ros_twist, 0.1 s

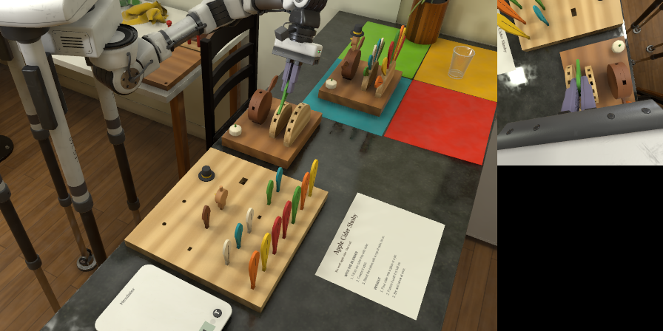R 699 -45 182, -16 -37 -91, -92 39 0, 5. Base. Camera 691 -1056 844, -6 73 -68, 99 10 2

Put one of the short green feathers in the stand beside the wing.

twist: {linear: {x: 0.077, y: 0.214, z: -0.023}, angular: {x: -0.38, y: 0.19, z: 0.01}}
gripper: {position: 0.000}
cmd_vel: {linear: {x: 0.000, y: 0.000}, angular: {z: 0.00}}
